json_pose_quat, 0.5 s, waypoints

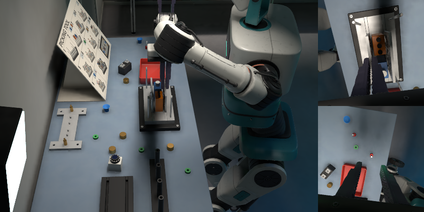R 400 -360 231, 0 0 -100, -98 -20 0, 42. L 355 20 119, 0 0 -100, 98 19 0, 5. Base. Camera 236 1133 981, 9 -75 -65, -99 -14 2
{"right": {"position": [0.400, -0.360, 0.231], "rotation": [0.000, 0.774, -0.633, 0.000], "gripper": 0.042}, "left": {"position": [0.355, 0.020, 0.119], "rotation": [0.001, -0.636, -0.772, -0.001], "gripper": 0.005}, "base": [0.000, 0.000, 0.000]}

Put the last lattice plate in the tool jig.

{"left": {"position": [0.355, 0.020, 0.116], "rotation": [0.000, -0.636, -0.772, -0.001], "gripper": 0.020}}
